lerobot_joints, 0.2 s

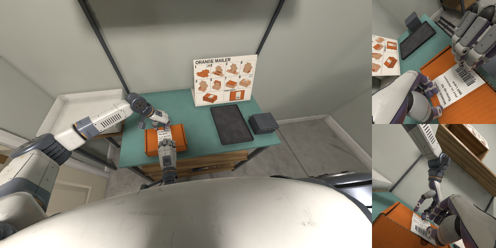R joints 4 11 -78 104 100 77 -95, 375 59 963, 77 1 -64, 64 2 77, 14, tips 15 32 124, 21 62 125, 4 61 126, -12 62 122, -27 64 109. L joints 54 34 -73 93 75 -65 -35, 488 74 943, 0 18 -98, -4 98 18, 26, tips 15 -26 125, 21 -67 125, 4 -68 125, -12 -67 121, -27 -69 109. Torso joints 845. Base. Head -9 57. Camera 114 -11 1543, 54 -8 -84, -15 -99 0
{"right_j1.pos": 3.5, "right_j2.pos": 11.4, "right_j3.pos": -77.7, "right_j4.pos": 104.0, "right_j5.pos": 100.0, "right_j6.pos": 77.2, "right_j7.pos": -94.8, "right_grip.pos": 15, "right_thumb_x.pos": 15.0, "right_thumb_y.pos": 32.2, "right_thumb_z.pos": 124.0, "right_index_x.pos": 21.0, "right_index_y.pos": 61.6, "right_index_z.pos": 125.4, "right_middle_x.pos": 4.3, "right_middle_y.pos": 61.4, "right_middle_z.pos": 125.8, "right_ring_x.pos": -12.3, "right_ring_y.pos": 61.9, "right_ring_z.pos": 121.7, "right_little_x.pos": -27.5, "right_little_y.pos": 64.0, "right_little_z.pos": 109.4, "left_j1.pos": 53.7, "left_j2.pos": 33.5, "left_j3.pos": -72.7, "left_j4.pos": 93.4, "left_j5.pos": 75.2, "left_j6.pos": -65.4, "left_j7.pos": -35.4, "left_grip.pos": 27, "left_thumb_x.pos": 15.4, "left_thumb_y.pos": -26.2, "left_thumb_z.pos": 124.6, "left_index_x.pos": 20.8, "left_index_y.pos": -67.3, "left_index_z.pos": 125.1, "left_middle_x.pos": 4.2, "left_middle_y.pos": -67.6, "left_middle_z.pos": 125.5, "left_ring_x.pos": -12.5, "left_ring_y.pos": -67.4, "left_ring_z.pos": 121.4, "left_little_x.pos": -27.2, "left_little_y.pos": -69.1, "left_little_z.pos": 109.3, "t1.pos": 844.8, "forward.pos": 0.0, "left.pos": 0.0, "turn_left.pos": 0.0, "pan.pos": -8.6, "tilt.pos": 57.3}

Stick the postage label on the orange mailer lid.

{"right_j1.pos": 3.0, "right_j2.pos": 10.7, "right_j3.pos": -75.1, "right_j4.pos": 106.9, "right_j5.pos": 106.8, "right_j6.pos": 76.3, "right_j7.pos": -100.6, "right_grip.pos": 15, "right_thumb_x.pos": 15.1, "right_thumb_y.pos": 32.2, "right_thumb_z.pos": 123.9, "right_index_x.pos": 21.0, "right_index_y.pos": 62.2, "right_index_z.pos": 125.2, "right_middle_x.pos": 4.3, "right_middle_y.pos": 61.3, "right_middle_z.pos": 125.8, "right_ring_x.pos": -12.3, "right_ring_y.pos": 62.0, "right_ring_z.pos": 121.7, "right_little_x.pos": -27.3, "right_little_y.pos": 63.2, "right_little_z.pos": 109.4, "left_j1.pos": 53.3, "left_j2.pos": 33.0, "left_j3.pos": -73.5, "left_j4.pos": 91.5, "left_j5.pos": 74.2, "left_j6.pos": -65.4, "left_j7.pos": -35.9, "left_grip.pos": 35, "left_thumb_x.pos": 15.3, "left_thumb_y.pos": -25.8, "left_thumb_z.pos": 124.7, "left_index_x.pos": 19.2, "left_index_y.pos": -79.2, "left_index_z.pos": 126.9, "left_middle_x.pos": 4.2, "left_middle_y.pos": -69.8, "left_middle_z.pos": 126.1, "left_ring_x.pos": -12.4, "left_ring_y.pos": -67.8, "left_ring_z.pos": 121.4, "left_little_x.pos": -27.3, "left_little_y.pos": -69.3, "left_little_z.pos": 109.3, "t1.pos": 843.9, "forward.pos": 0.0, "left.pos": 0.0, "turn_left.pos": 0.0, "pan.pos": -8.6, "tilt.pos": 57.3}
